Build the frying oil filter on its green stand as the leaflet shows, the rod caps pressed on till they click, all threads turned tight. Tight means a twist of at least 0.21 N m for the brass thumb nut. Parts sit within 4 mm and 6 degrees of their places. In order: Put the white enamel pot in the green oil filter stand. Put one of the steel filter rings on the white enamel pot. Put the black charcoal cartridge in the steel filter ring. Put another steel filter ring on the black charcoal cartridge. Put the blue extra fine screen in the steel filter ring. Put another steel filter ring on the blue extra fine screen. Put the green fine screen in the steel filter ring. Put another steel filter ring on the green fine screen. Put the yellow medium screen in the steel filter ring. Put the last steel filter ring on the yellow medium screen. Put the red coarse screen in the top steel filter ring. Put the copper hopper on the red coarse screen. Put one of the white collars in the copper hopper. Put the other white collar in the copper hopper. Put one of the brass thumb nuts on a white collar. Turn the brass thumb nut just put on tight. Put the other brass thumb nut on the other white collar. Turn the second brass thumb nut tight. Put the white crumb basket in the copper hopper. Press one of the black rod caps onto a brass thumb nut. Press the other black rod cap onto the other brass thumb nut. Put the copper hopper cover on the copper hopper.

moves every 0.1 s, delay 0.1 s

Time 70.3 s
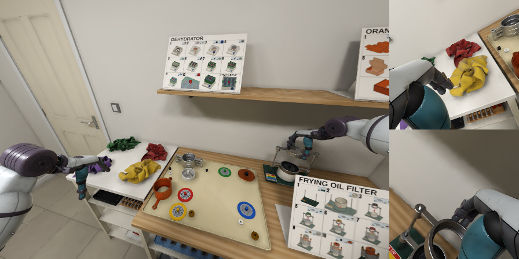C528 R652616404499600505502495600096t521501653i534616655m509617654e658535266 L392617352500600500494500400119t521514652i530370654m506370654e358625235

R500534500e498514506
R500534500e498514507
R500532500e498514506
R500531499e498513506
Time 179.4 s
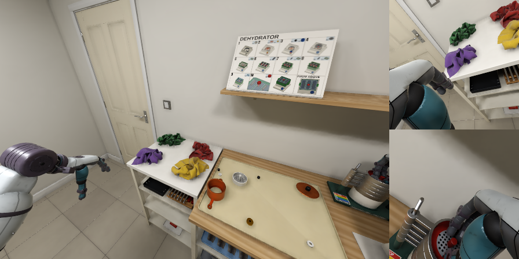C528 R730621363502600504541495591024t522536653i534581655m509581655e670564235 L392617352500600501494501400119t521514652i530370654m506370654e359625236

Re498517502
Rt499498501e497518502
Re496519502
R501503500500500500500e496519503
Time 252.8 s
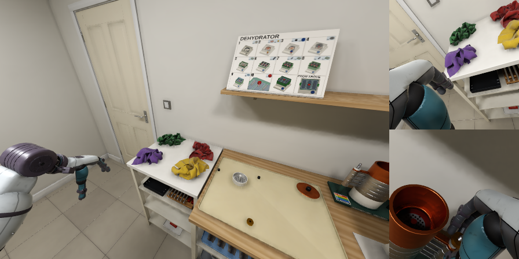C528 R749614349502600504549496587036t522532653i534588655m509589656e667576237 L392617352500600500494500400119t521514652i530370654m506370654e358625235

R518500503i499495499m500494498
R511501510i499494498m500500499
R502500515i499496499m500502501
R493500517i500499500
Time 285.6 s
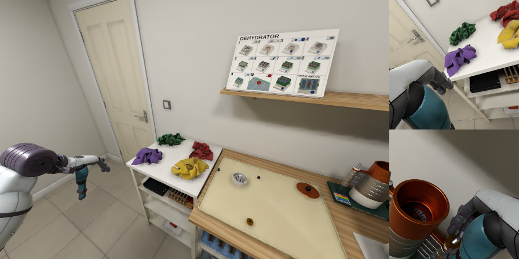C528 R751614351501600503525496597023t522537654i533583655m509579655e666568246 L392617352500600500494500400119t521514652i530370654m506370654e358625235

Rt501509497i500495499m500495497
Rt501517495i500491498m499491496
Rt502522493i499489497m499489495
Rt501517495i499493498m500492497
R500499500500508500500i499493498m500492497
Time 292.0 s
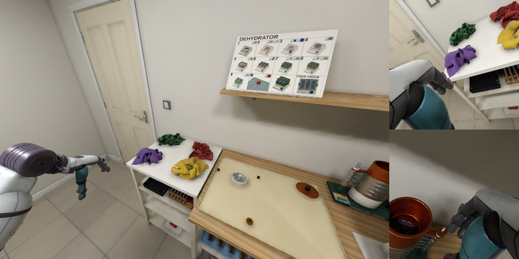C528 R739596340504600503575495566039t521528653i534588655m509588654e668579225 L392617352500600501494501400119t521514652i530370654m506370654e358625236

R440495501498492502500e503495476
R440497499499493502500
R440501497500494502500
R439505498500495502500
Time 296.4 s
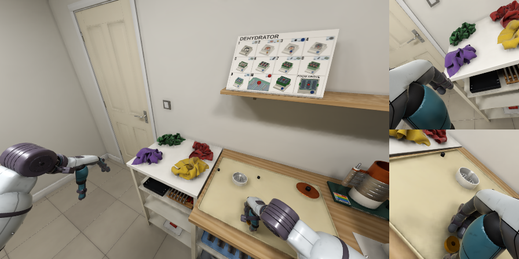C528 R569664336499600496519504598040t521528653i534588655m509588654e639631227 L392617352500600500494500400119t521514652i530370654m506370654e358625235

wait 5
Rt500504500i500496500m500496500
Rt500505500i500495500m500495500
Rt500505500i500495500m500495500
Rt500504500i500494500m500495500
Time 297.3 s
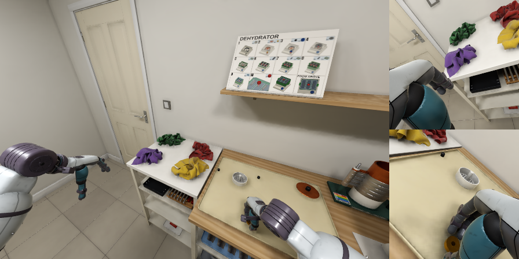C528 R569664336499600496519504598031t521532653i534583655m509584654e639631227 L392617352500600500494500400119t521514652i530370654m506370654e358625235

Rt500504500i500495500m500495500
Rt500504500i500494500m500495500
Rt500504500i500494500m500495500
Rt500499500i500499500m500495500
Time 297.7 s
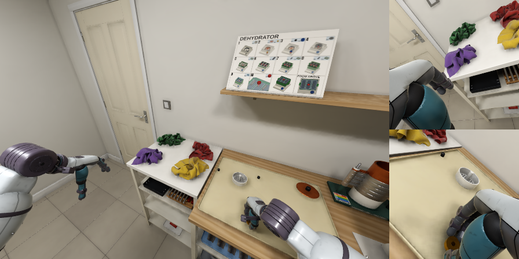C528 R569664336499600496519504598022t521535653i534578655m509578655e639631227 L392617352500600500494500400119t521514652i530370654m506370654e358625235

Rt500501499i500497499m500499499
Rt501507499i499496499m500499499
Rt501511498i499494499m500498499
hold
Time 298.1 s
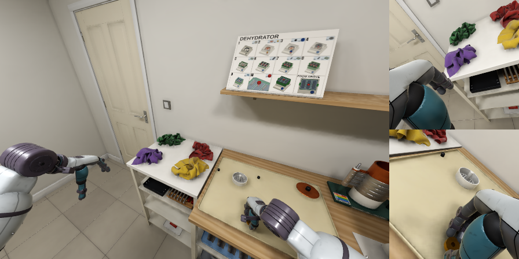C528 R569664336499600496519504598021t521535653i534577655m509577654e639631227 L392617352500600500494500400119t521514652i530370654m506370654e358625235

Rt501510498i499494498m499496499
hold
Ri499494498
Rt501510497
Rt501511497
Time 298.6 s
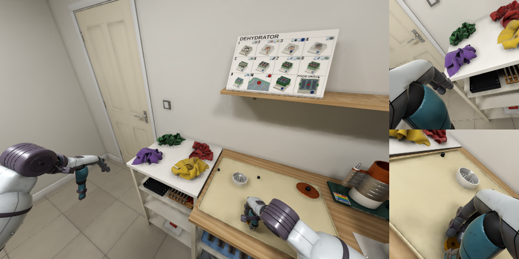C528 R569664336499600496519504598020t521536653i534577655m508576654e639631227 L392617352500600500494500400119t521514652i530370654m506370654e358625235

R501498500i499494498
R504490500m500496498
R509480502i499493498e510489504
R524473506
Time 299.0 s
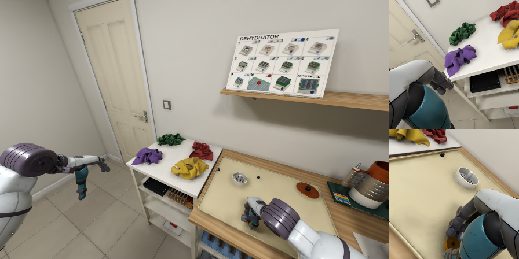C528 R569662336499600496519504598020t521536653i534577655m508576654e640630227 L392617352500600500494500400119t521514652i530370654m506370654e358625235

R538471509t501512497
R549472510m500495498
R551474511500501500500t501513497
R553475511501504500500
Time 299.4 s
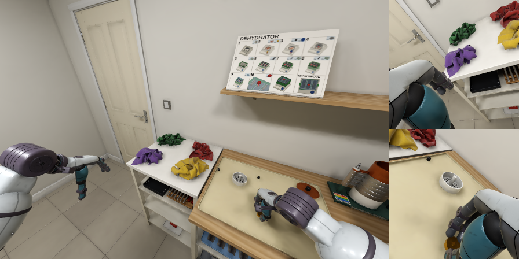C528 R582651339500600496518504598019t521536653i534576655m509576654e648621226 L392617352500600501494501400119t521514652i530370654m506370654e358625235

R552476511502506500500
R552477511502507499500e518474489
R552477511502506499500e517474490
R553477511502505499500
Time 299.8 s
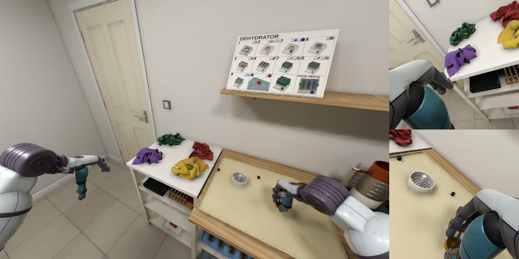C528 R603642344499600498525502597019t521537653i534576655m509576654e655611222 L392617352500600501494501400119t521514652i530370654m506370654e358625235

R553478511502505499500
R553478511502504499500
R553478511502504499500
R553479511502504499500
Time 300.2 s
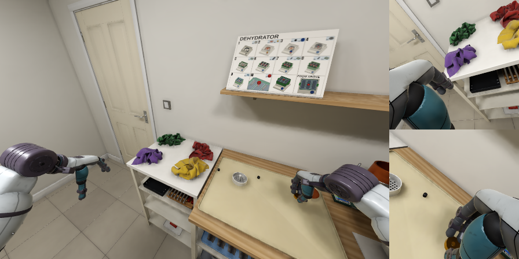C528 R624633349500600500531499595019t521537653i534576655m509576654e661602219 L392617352500600501494501400119t521514652i530370654m506370654e358625235

R553478511501504499500
R553478511501503499500
R553478511501503499500
R552478511502504499500
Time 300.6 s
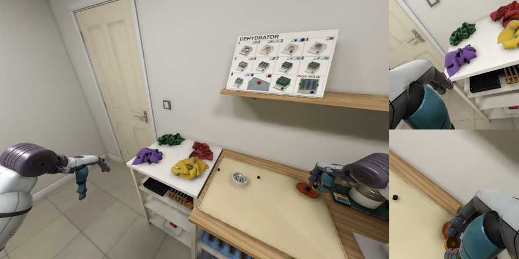C528 R648623354501600502536498593019t521537653i534576655m509576654e664594219 L392617352500600500494501400119t521514652i530370654m506370654e358625235

R552478511502504499500
R552479511502504499500
R553478511501504499500
R553478511501504499500
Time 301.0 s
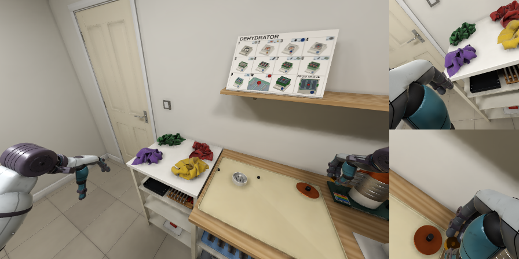C528 R667615358502600504541496591019t521537653i534576655m509576654e665591221 L392617352500600500494500400119t521514652i530370654m506370654e358625236

R552478512502504499500
R552479511502504499500
R550480511501503499500
R544483511501503498500
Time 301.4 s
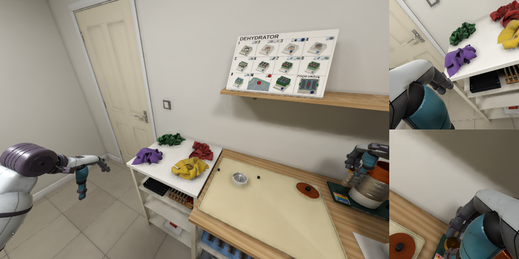C528 R691605363502600505546494589019t521537653i534576655m509576654e665588230 L392617352500600500494500400119t521514652i530370654m506370654e358625236

R536489512501503498500
R528496515
R523501519501501499500
R516507522
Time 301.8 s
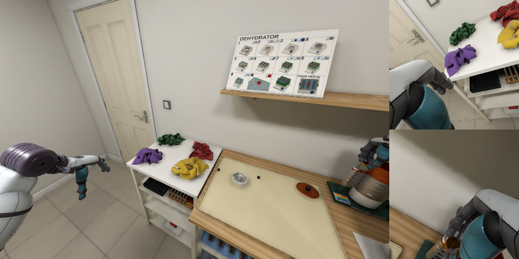C528 R704601368503600506548493587019t521537653i534576655m509576654e664586237 L392617352500600500494500400119t521514652i530370654m506370654e358625236

R512509520
R506507513
hold
hold
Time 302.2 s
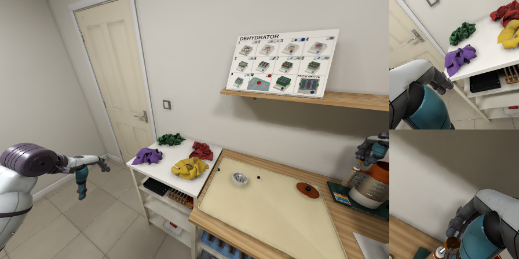C528 R709604375503600506548493587019t521537653i534576655m509576654e661587245 L392617352500600500494500400119t521514652i530370654m506370654e358625235

hold
hold
R500505501499500500500
R500509502498500501500e500498503
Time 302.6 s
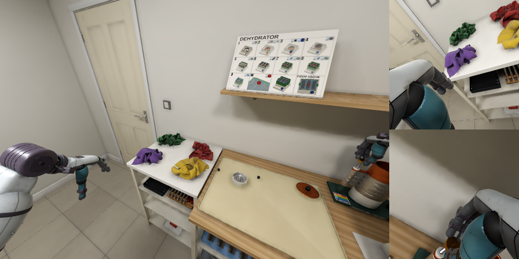C528 R709604375504600507549492587019t521537653i534576655m509576654e661587246 L392617352500600501494501400119t521514652i530370654m506370654e358625236

R500510502497500502500
R500507501497500502500
R500504501
hold
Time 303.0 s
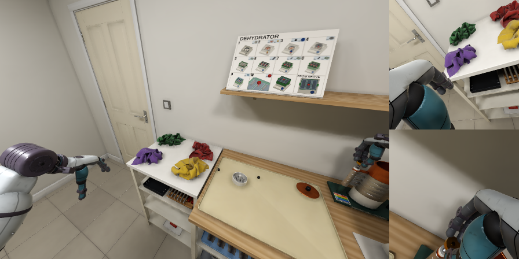C528 R709608375501600503549497587019t521537653i534576655m509576654e661586248 L392617352500600500494500400119t521514652i530370654m506370654e358625235

hold
hold
R500504500497500501500
R501509501495500502500t500512497i498492498m500496499
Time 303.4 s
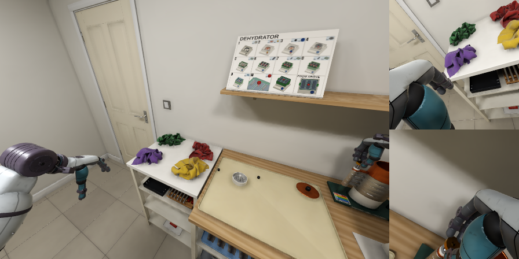C528 R709608376501600503549497587019t521537653i534576655m509576654e661586248 L392617352500600500494500400119t521514652i530370654m506370654e358625236

R501511502495500502500
R500510501497500502500
R500505500
hold
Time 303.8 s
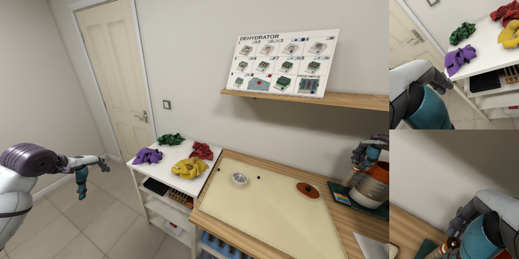C528 R709611376498600497549504587019t521537653i534576655m509577655e659586251 L392617352500600500494500400119t521514652i530370654m506370654e358625235

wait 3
Rt501506499i499496499m500497499
Rt500501500i500500501m500499500
Rt500499500i500501500m500501500
Rm500501500
Rt500499500i500501499m500501500
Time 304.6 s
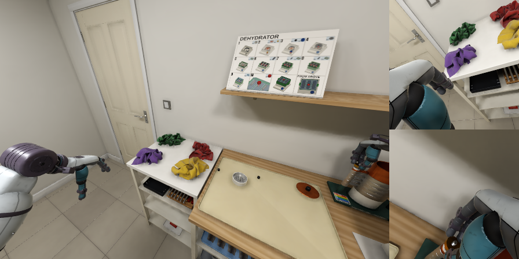C528 R709612376498600497549504587022t521536653i534578656m509578655e659586252 L392617352500600500494500400119t521514652i530370654m506370654e359625236

Rt500499500m500502500
Rt500495500i499505500m500506500
Rt500494500i499508500m500508500
Rt501497500m500505500
Rt501500500i500502500m500501500
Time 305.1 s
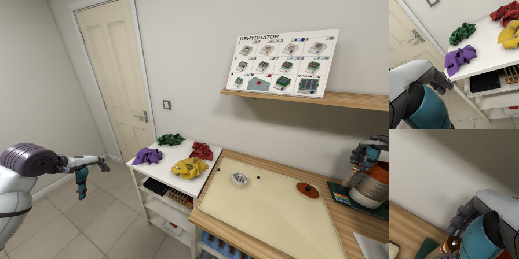C528 R709612376498600497549504587034t520530653i533585655m509585655e659586252 L392617352500600500494500400119t521514652i530370654m506370654e358625235

R503501499502500499500i500499500
R506502495505500497500
R509504492506500497500
R511503491504500498500
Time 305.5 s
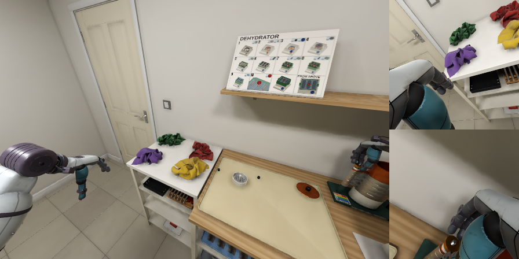C528 R710612375500600499549501587033t521531653i533585655m509585655e660587249 L392617352500600500494500400119t521514652i530370654m506370654e359625235

R509503494
hold
hold
hold
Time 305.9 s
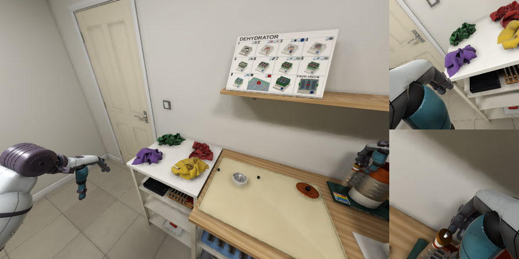C528 R713614373501600503549497587033t521531653i533585655m509585655e661588245 L392617352500600501494501400119t521514652i530370654m506370654e358625236

hold
R500499506
R499499513
R493499517
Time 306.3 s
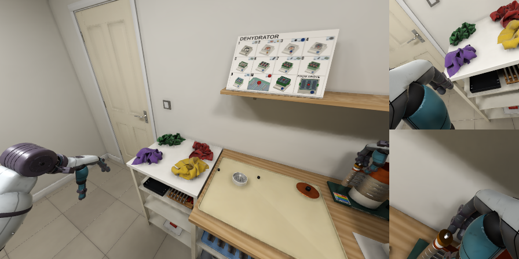C528 R713613375501600503549497587033t521531653i533585655m509585655e660588248 L392617352500600501494501400119t521514652i530370654m506370654e358625236

R486501515
R481500509
R480501504t505506499i500499499
R484501496t505508499
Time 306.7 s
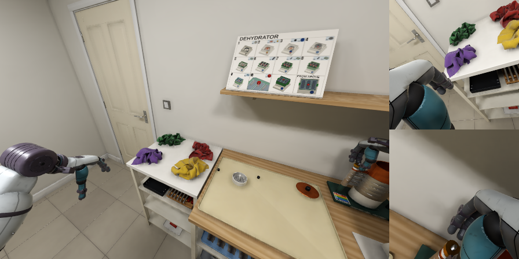C528 R709613379501600503549497587039t518526654i533585655m509585655e659588251 L392617352500600500494500400119t521514652i530370654m506370654e358625236

R490501489
R499501483t500501500
R506500482t499499500
R513501485m500495498
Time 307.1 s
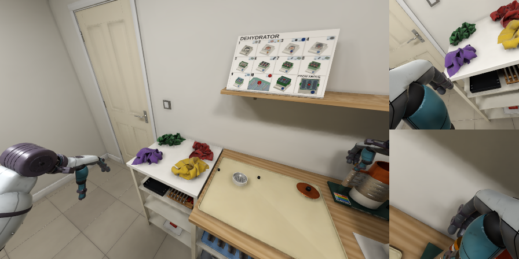C528 R705613375502600503549496587034t522533653i533584654m509590656e661590243 L392617352500600500494500400119t521514652i530370654m506370654e359625235

R518501489m500491497
R520501496m500489497
R518500502m500492498
R511500510i499493499m500499500
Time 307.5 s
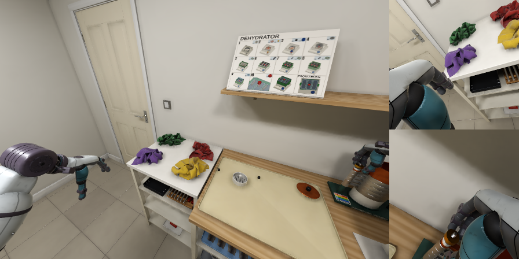C528 R712613372501600503548496587033t522532653i534588655m509583654e661589244 L392617352500600500494500400119t521514652i530370654m506370654e359625235

R503500515i499495500m500502501
R493500517i500499500m500503501
R486500514i500501500
R482500509
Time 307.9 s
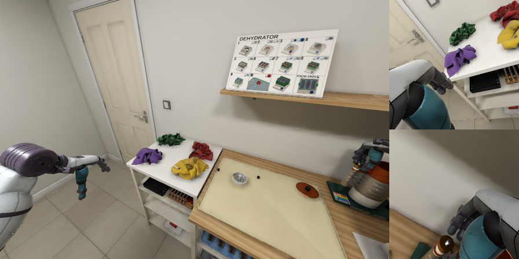C528 R713613377501600503549497587032t519530653i533582654m509583654e659588250 L392617352500600500494500400119t521514652i530370654m506370654e358625236

R480501504t505505500
R483501497t505507500e504502488
R489501490
R499501483t500501500
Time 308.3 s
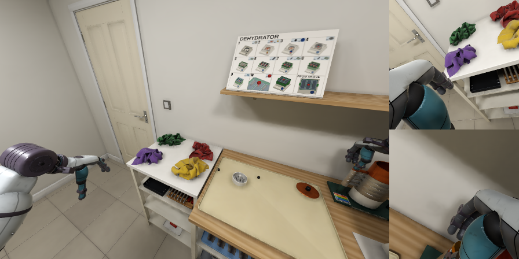C528 R706613378502600503549497587032t522532653i533584654m509584654e659589249 L392617352500600500494500400119t521514652i530370654m506370654e358625235

R506500482t499499500
R514501484
R518501488m499491498
R519501496m499489497
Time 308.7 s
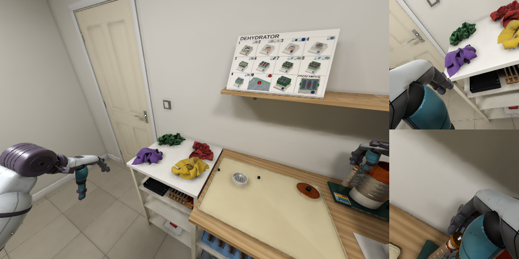C528 R708613372502600504548496588037t522532653i535588655m509590656e662589242 L392617352500600500494500400119t521514652i530370654m506370654e358625235

R518501503m499492498
R511501510i498492499m500499500
R503500515m500502501
R493499516i500499500m501503501
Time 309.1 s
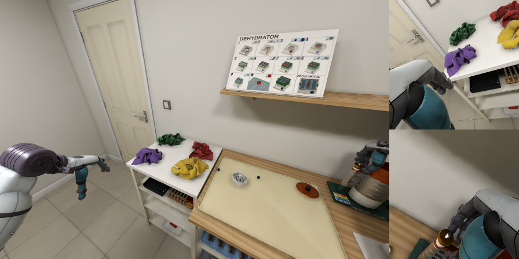C528 R713614374501600503549497587030t522532653i533584654m509581654e660588246 L392617352500600500494500400119t521514652i530370654m506370654e358625236

R486499515i501502500m500502500
R482499509m500501500
R480500504t505505499
R484501496t505507499
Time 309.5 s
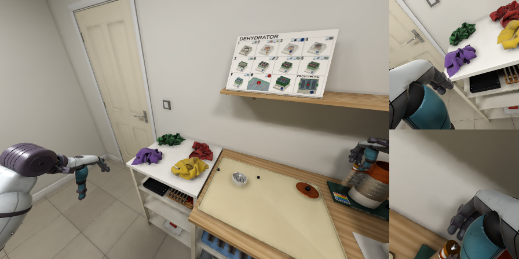C528 R709613379501600503549497587038t518526654i534584654m509584654e659588251 L392617352500600500494500400119t521514652i530370654m506370654e358625236

R490501489t503505499
R499501483t500501500
R506500482t499499500
R513501484
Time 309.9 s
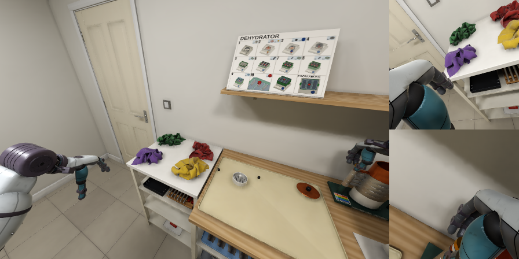C528 R705613375502600503549496587033t523533653i534584654m509588656e660590245 L392617352500600500494500400119t521514652i530370654m506370654e358625235

R518501489m499491498
R519501496m499489497
R518501503i498494500m500492498
R511501510i498492500m500499500
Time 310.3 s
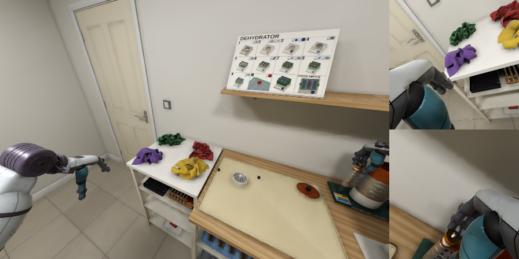C528 R711613372502600503548496587034t522532653i535590655m509583654e661589243 L392617352500600500494500400119t521514652i530370654m506370654e359625235

R503500515m500503501
R493499517i500499500
R486500514i500501499
R482500509
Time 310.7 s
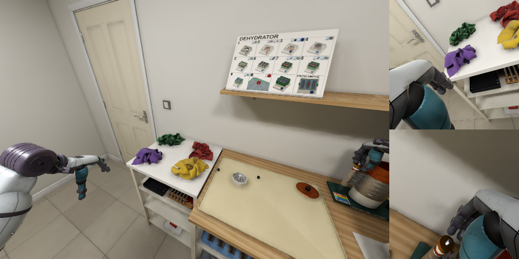C528 R712614377501600503549497587033t519530653i533582655m509584655e659588250 L392617352500600500494500400119t521514652i530370654m506370654e358625235

R480501504t504506500i500501500
R484501497t505507500
R489501489
R499501483t500501500e507498480
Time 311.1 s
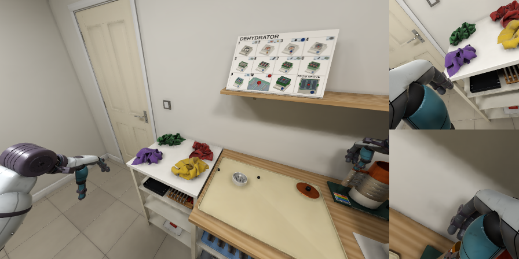C528 R705614378502600503549497587031t522533653i533584655m509584655e659590247 L392617352500600500494500400119t521514652i530370654m506370654e358625235

R506500482t499499500
R514500484m500495499
R518501489m500491497
R519501496m500489497
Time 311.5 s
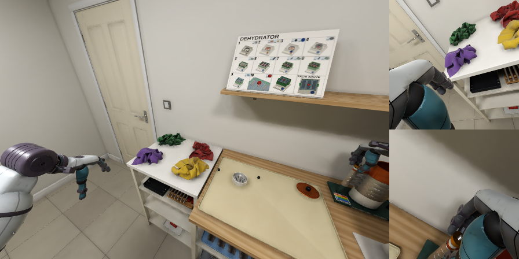C528 R707614373502600504548496587036t522532653i534586655m509592657e661589242 L392618352500600500494500400119t521514652i530370654m506370654e359625235

R518501503m500492498
R511500510i499493499m500499500
R503500515i499495499m500502501
R493500517i500499500m500503501
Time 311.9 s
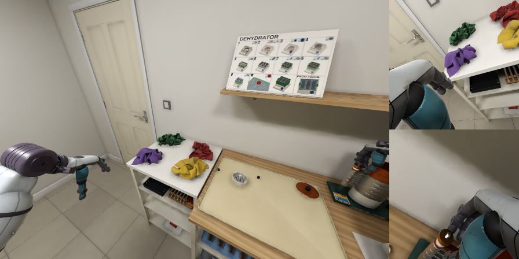C528 R713614374501600503549497587030t522532653i534584655m509581654e660588247 L392617352500600500494500400119t521514652i530370654m506370654e358625236

R486500515i500501500
R482499509m500501500
R480501504t505505500
R483501496t505507499
